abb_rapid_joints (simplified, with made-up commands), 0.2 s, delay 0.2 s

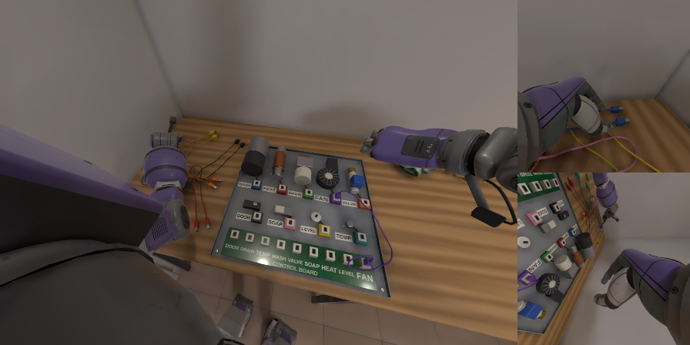R joints 118 57 -113 124 -115 22 149, 473 -73 1122, 74 11 -67, -16 99 -1, 13, tips 15 27 124, 15 67 125, 6 44 74, -10 40 66. L joints 29 16 44 72 156 46 -94, 430 655 884, 64 22 -73, 32 -95 0, 12, tips 15 -27 124, 15 -66 125, 7 -44 75, -10 -41 66. Torso joints 518. Base. Head 28 52. Camera 95 35 1406, 54 29 -79, 47 -88 0
T_ROB_R: MoveAbsJ [117.8,56.8,-113.3,124.1,-115.4,22.2,148.7], v10, fine, tool0;
T_ROB_R: g_MoveTo 13.2;
T_ROB_R: Set_thumb [15.4,26.9,124.2];
T_ROB_R: Set_index [15.5,66.7,125.0];
T_ROB_R: Set_middle [6.4,43.5,74.2];
T_ROB_R: Set_ring [-10.0,40.1,65.9];
T_ROB_L: MoveAbsJ [29.5,16.3,44.0,72.3,156.1,45.5,-93.9], v10, fine, tool0;
T_ROB_L: g_MoveTo 12.3;
T_ROB_L: Set_thumb [15.2,-27.5,124.1];
T_ROB_L: Set_index [15.0,-66.0,125.4];
T_ROB_L: Set_middle [6.6,-43.5,74.6];
T_ROB_L: Set_ring [-9.8,-40.6,66.3];
Set_torso [517.7];
Set_base [0.0,0.0,0.0];
Set_head [27.9,52.2];

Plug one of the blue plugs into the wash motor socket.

T_ROB_R: MoveAbsJ [117.8,56.8,-113.3,124.2,-115.4,22.2,148.6], v10, fine, tool0;
T_ROB_R: Set_thumb [15.1,26.8,124.3];
T_ROB_R: Set_index [14.7,66.6,125.1];
T_ROB_R: Set_middle [6.3,43.0,73.6];
T_ROB_R: Set_ring [-10.0,40.4,66.0];
T_ROB_L: MoveAbsJ [34.7,20.2,41.5,58.1,155.3,37.4,-92.3], v300, fine, tool0;
T_ROB_L: g_MoveTo 11.9;
T_ROB_L: Set_thumb [15.2,-27.4,124.1];
T_ROB_L: Set_index [14.8,-66.1,125.4];
T_ROB_L: Set_middle [6.6,-43.5,74.7];
T_ROB_L: Set_ring [-9.8,-40.6,66.4];
Set_base [0.0,-0.1,0.0];
